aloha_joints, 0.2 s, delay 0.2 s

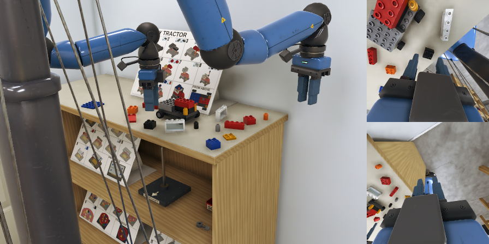R joints 15 19 85 0 -104 0, 533 -338 132, 0 0 -100, -26 -97 0, 24. L joints -25 -12 112 0 -100 -34, 336 97 80, 0 0 -100, -86 -52 0, 47. Torso joints 781. Base. Camera -445 -738 458, 69 62 -36, 66 -75 -3
[-0.432, -0.202, 1.955, 0.002, -1.754, -0.595, 0.50, 0.263, 0.331, 1.485, 0.000, -1.817, -0.002, 0.26, 0.781, 0.000, 0.000, 0.000]

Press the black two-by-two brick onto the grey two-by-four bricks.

[-0.425, -0.235, 1.885, 0.002, -1.650, -0.745, 0.50, 0.263, 0.331, 1.485, 0.000, -1.817, -0.002, 0.26, 0.781, 0.000, 0.000, 0.000]
